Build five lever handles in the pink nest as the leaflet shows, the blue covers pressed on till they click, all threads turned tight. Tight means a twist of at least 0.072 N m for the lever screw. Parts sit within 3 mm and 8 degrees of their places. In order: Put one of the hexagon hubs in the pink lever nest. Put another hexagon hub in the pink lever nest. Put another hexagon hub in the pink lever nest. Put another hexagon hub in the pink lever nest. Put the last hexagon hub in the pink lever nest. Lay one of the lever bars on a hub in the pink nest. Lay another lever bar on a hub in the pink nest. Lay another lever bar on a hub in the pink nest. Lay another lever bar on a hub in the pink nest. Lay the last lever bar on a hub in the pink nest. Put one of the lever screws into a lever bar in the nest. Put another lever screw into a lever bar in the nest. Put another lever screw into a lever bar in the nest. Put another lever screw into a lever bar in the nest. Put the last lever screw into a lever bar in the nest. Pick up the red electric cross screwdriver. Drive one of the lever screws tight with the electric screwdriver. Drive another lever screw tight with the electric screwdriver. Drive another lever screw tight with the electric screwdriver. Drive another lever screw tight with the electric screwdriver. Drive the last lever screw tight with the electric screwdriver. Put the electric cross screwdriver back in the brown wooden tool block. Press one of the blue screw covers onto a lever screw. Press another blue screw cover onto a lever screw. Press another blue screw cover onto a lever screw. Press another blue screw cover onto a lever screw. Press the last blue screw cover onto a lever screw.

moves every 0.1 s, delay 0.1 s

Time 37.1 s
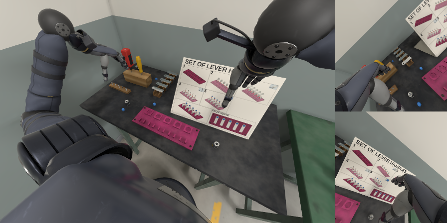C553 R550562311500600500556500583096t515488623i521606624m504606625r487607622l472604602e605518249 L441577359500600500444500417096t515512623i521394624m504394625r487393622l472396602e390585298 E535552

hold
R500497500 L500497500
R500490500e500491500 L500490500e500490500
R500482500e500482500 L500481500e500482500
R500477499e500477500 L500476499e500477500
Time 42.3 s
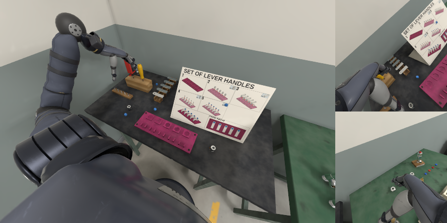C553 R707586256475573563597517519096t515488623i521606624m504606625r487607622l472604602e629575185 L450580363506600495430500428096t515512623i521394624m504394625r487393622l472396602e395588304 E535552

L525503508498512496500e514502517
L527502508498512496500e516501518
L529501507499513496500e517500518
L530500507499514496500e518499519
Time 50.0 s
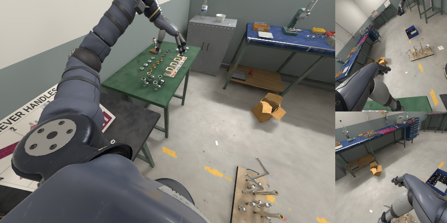C553 R708586256475573563597517519096t515488623i521606624m504606625r487607622l472604602e631575188 L502564379500600500400500508096t515512623i521394624m504394625r487393622l472396602e429555342 E535552

B448500500
B457500500
B468500499
B481500499
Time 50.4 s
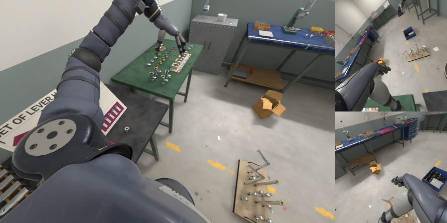C552 R708585257475573563597516519096t515488623i521606624m504606625r487607622l472604602e631575188 L502563379500600500400500508096t515512623i521394624m504394625r487393622l472396602e429555342 E535552

B494500501
B500500508
B501500517
B500500528
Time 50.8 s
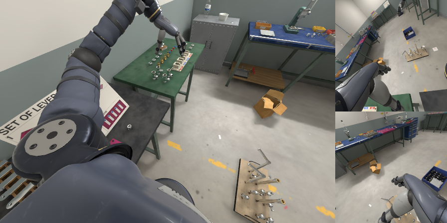C553 R708586256475573563597517519096t515488623i521606624m504606625r487607622l472604602e628575184 L502564379500600500400500508096t515512623i521394624m504394625r487393622l472396602e428555340 E535552

R497497500 L496499499 B500500537
R497498501 L496499499500499499500 B500500546
L498500500 B500500553
B500500561
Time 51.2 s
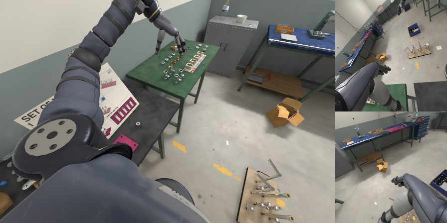C552 R708586257475573563597517519096t515488623i521606624m504606625r487607622l472604602e629575183 L501563379500600500400500507096t515512623i521394624m504394625r487393622l472396602e430555341 E535552

R500500501 B500500567
R499499501 B500500573
B500500576
L498500500 B500500579
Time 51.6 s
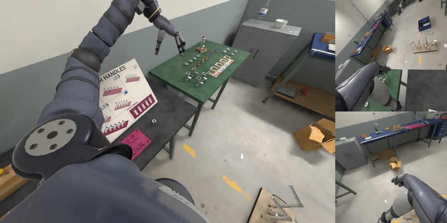C553 R707586257475573563597517519096t515488623i521606624m504606625r487607622l472604602e628575182 L501564379500600500400500507096t515512623i521394624m504394625r487393622l472396602e430555341 E535552

B500500581
R500500500 B500500582
B500500581
L499499499 B500500579
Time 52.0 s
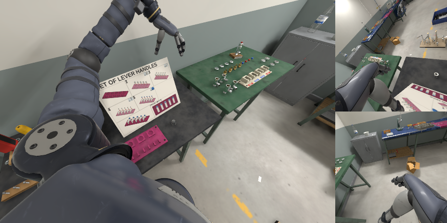C553 R707586257475573563597517519096t515488623i521606624m504606625r487607622l472604602e628575182 L501564379500600500400500507096t515512623i521394624m504394625r487393622l472396602e430555341 E535552

B500500576
B500500571
B500500565
R501500498 B500500559
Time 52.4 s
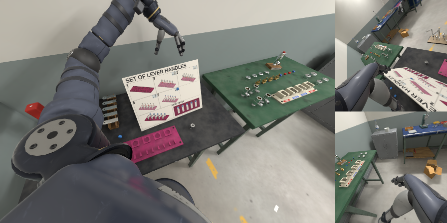C553 R707586257475573563597517519096t515488623i521606624m504606625r487607622l472604602e629575183 L501564379500600500400500507096t515512623i521394624m504394625r487393622l472396602e430555340 E535552

L501500499 B500500551
B500500543
R500500498 L501500500 B500500534
B500500524
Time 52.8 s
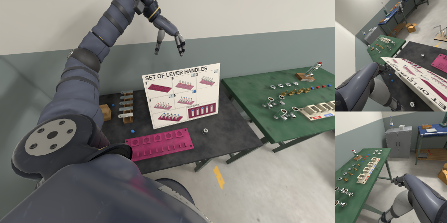C553 R708586257475573563597517519096t515488623i521606624m504606625r487607622l472604602e629575184 L501564379500600500400501507096t515512623i521394624m504394625r487393622l472396602e428555340 E535552

L502499499 B500500514
R501500498
hold
L501500500
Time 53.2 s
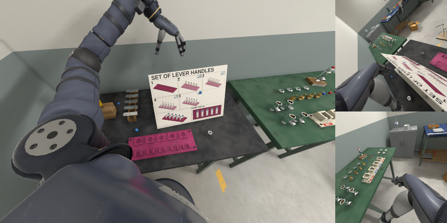C553 R708586256475573563597517519096t515488623i521606624m504606625r487607622l472604602e629575186 L502564379500600500400500507096t515512623i521394624m504394625r487393622l472396602e427555339 E535552

hold
hold
L499500500
hold
hold
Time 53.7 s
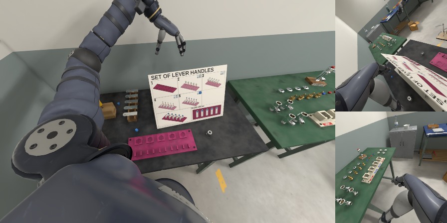C553 R708586256475573563597517519096t515488623i521606624m504606625r487607622l472604602e629575185 L502564379500600500400500507096t515512623i521394624m504394625r487393622l472396602e427555339 E535552

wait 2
Li501500500r500513502l500503502
Li502500500m501500500r501546492l502524507
Li502500500m502500500r502561468l506556494
Lr502550450l507561465
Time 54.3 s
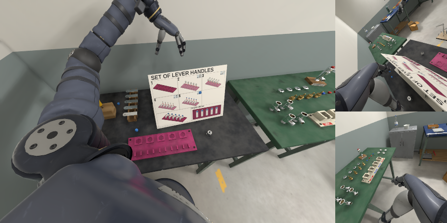C553 R708586256475573563597517519096t515488623i521606624m504606625r487607622l472604602e629575186 L502564379500600500400500507096t515512623i522395624m504394625r488412623l472403606e427555339 E535552

Lr501520456l504538454
Lr501504475l501510464
Ll500500488
Lt500499501i501503501m500502500r501500496l501499495
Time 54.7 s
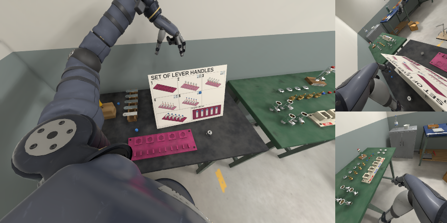C553 R708586256475573563597517519096t515488623i521606624m504606625r487607622l472604602e629575186 L502564379500600500400500507096t515512623i523394624m506394625r489459570l478462565e427555339 E535552

L500503501t500490501i501513501m500510500
L500509503t500489501i500515501m500512500r500500499
L499519507500501500500t500485501i500512500m500512500
L499530510t500487500i500510500m500512500
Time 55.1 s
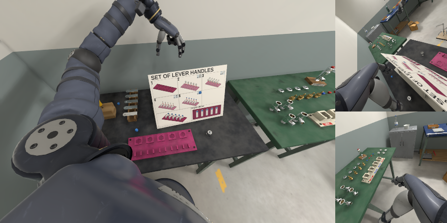C553 R708586257475573563597517519096t515488623i521606624m504606625r487607622l472604602e629575186 L502565380500600500400500507084t515504624i524407626m506402625r490460566l479461560e427556339 E535552

L500541513500501500500t500487500i500510500m500512500
L501549515500502500500t500494500i500504500m500510500
L502554516t500495500i500503500m500505500
L502556515t500496500i500502500
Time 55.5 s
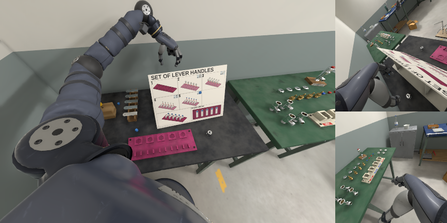C553 R708586256475573563597517519096t515488623i521606624m504606625r487607622l472604602e629575186 L502582385500600499400500510057t515490624i524418626m506417625r490460566l479461560e427562339 E535552

L502556513501500500500t500501500i500501500e501515498
L503555511t500496500i500503500m500504500
L502552509t499500500i500501500m501501500
L502548508500499500500
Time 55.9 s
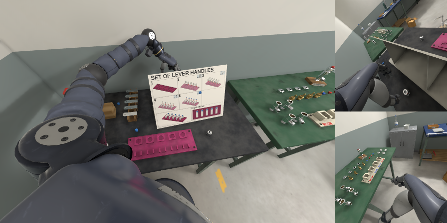C553 R708586256475573563597517519096t515488623i521606624m504606625r487607622l472604602e629575186 L503606391500600500401500510053t515488624i524419626m506419625r490460566l479461560e428569338 E535552

L502543506t500501500i500499500
L503539503m500499500
L502529500501500500500
L501519499
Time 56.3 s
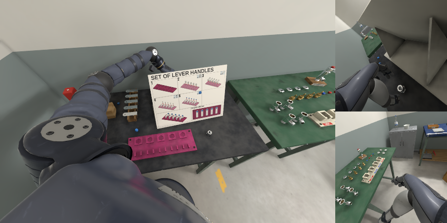C553 R708586256475573563597517519096t515488623i521606624m504606625r487607622l472604602e629575185 L504625393500600499400500510052t515487624i524419626m507419625r490460566l479461560e432577337 E535552

L501509500
hold
L500500500
hold
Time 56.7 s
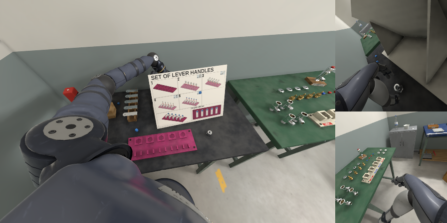C553 R708586256475573563597517519096t515488623i521606624m504606625r487607622l472604602e629575186 L504631393500600500400500510052t515487624i524419626m507419625r490460566l479461560e433579337 E535552

Lt500498500i500502500m500502500
L500501500t500495500i500505500m500505500
L500504501m500505500
L499509501t500495500i500505500m500505500
L499512502t500496500i500506500m500505500
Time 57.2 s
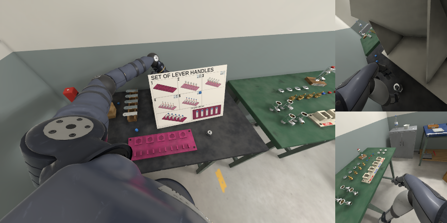C553 R708586256475573563597517519096t515488623i521606624m504606625r487607622l472604602e629575186 L504632394500600500400500509044t515483624i524424626m507424625r490460566l479461560e433579337 E535552

L500513502t500496500i500506500m500505500
L500513501t500496500i500506500m500505500
L499512500t500496500i500506500m500505500
L500509499t500496500i500506500m500505500
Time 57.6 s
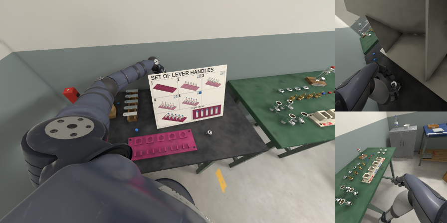C553 R708586256475573563597517519096t515488623i521606624m504606625r487607622l472604602e629575186 L504638394500600500400500510032t515478624i524431626m506430625r490460566l479461560e434582337 E535552

L500505500t500495500i500506500m500505500
Lt500495500i500506500m500505500
Lt500495500i500506500m500503500
Lt500495500i500507500m500499500
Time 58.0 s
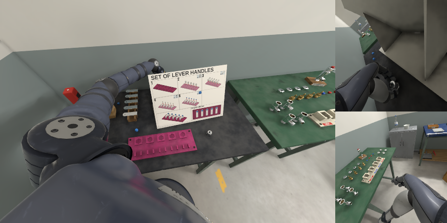C553 R708586256475573563597517519096t515488623i521606624m504606625r487607622l472604602e629575186 L504640394500600500400500509020t515473625i524438626m506436626r490460566l479461560e435583336 E535552

Lt500495500i500507500
Lt500498499i499503499m500502499
Lt501493498i499504498m500506499r500500499l500499498
Lt501488496i498506497m500507498r500500497l501500497
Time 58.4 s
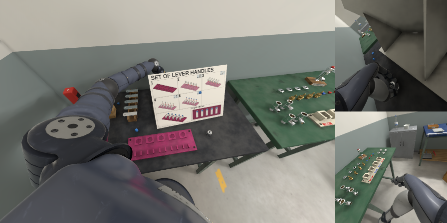C553 R708586256475573563597517519096t515488623i521606624m504606625r487607622l472604602e629575186 L504639394500600500400500509016t515471625i524442626m507436625r490460566l479461560e435583337 E535552

Ll501500497
Lt501487497i499506498m499506498r500500497l501500497
Lt501488497r500500497
L500495500l500500498
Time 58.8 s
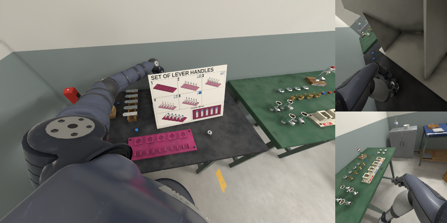C553 R708586256475573563597517519096t515488623i521606624m504606625r487607622l472604602e629575186 L504640394500600500400500509014t515469624i524443626m506437625r490460562l479461556e435583336 E535552

L500488500r500500497l500500498
L500477499e493488502
L500466498m500507497r500499497l500499498
L499458496t501487496i498506498l500499498
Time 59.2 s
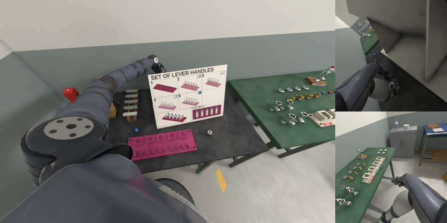C553 R708586256475573563597517519096t515488623i521606624m504606625r487607622l472604602e629574185 L504633394500600500400500510013t515469624i524443625m506437625r490460559l479461554e433580337 E535552

L499454495500501500500t501486496i498507498m500508497
L499449493t502484495i498508497m500509496r499499498l500499499
L500445491500502500500l500499499
L499442488r500499499e493478502
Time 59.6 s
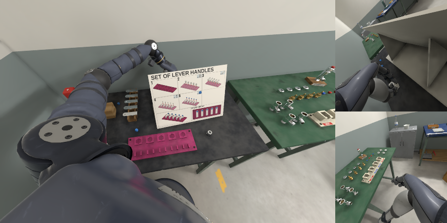C553 R708586256475573563597517519096t515488623i521606624m504606625r487607622l472604602e629574185 L504612391500600501401500510013t515469624i523444625m506438625r490459557l478459552e430573338 E535552

L500440485499502500500r500498499l500499499e495477502
L501439482
L503440479499501500500
L506444474500502500500
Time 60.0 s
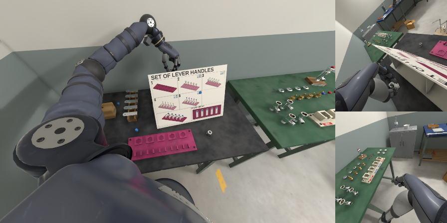C553 R708586256475573563597517519096t515488623i521606624m504606625r487607622l472604602e629575186 L504586385500600500401500513013t515469624i523444625m506438625r490457556l478458551e427564339 E535552

L508448467500502500500
L512465457499502500500
L515487448499503500500e492497497
L515512446499504500500e486504494
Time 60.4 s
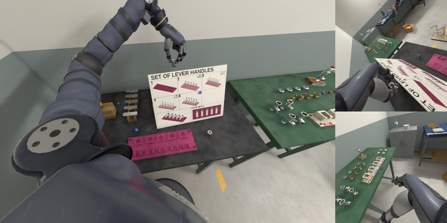C553 R708586256475573563597517519096t515488623i521606624m504606625r487607622l472604602e629574186 L508568369500600500401500516013t515469624i523444625m506438625r490457556l478458551e427558339 E535552

L513530450499504500500
L511542455499503500500
L510547458500503500500
L508550461500504499500
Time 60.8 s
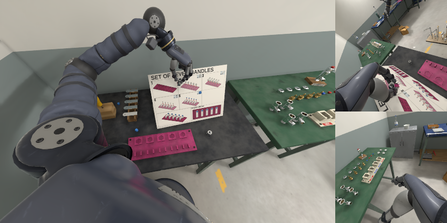C553 R708586256475573563597517519096t515488623i521606624m504606625r487607622l472604602e629575186 L514582348499600500402499521013t515469624i523444625m506438625r490457556l478458551e421562336 E535552

L507551462499504499500
L506552464499503500500t501483495
L506552465500503500500
L506552465e497515495
